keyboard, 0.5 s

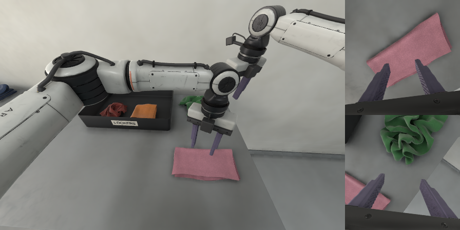R 235 283 409, -3 99 10, 93 -1 38, 84. L 112 378 231, 0 100 -7, 88 -3 -48, 59. Base. Head 6 43. Camera 474, 0 68 73, 100 0 0

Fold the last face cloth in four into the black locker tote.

R> a6 r18 w38 i6 e17 j3 z4 L> d19 f3 s14 i3 q18 z3
